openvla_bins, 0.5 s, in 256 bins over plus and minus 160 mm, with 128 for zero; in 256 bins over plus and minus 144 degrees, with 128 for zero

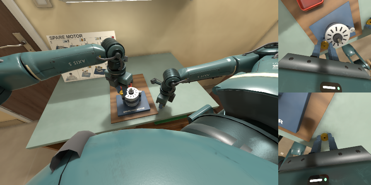R 133 72 546, 0 63 77, 55 -65 53, 23. L -85 -3 462, 0 64 77, 87 37 -31, 24. Base. Head -29 50. Camera 481, 0 -64 -76

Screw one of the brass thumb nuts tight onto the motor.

128 128 128 128 128 128 0 128 127 128 128 95 88 91 128 128 128 128 128
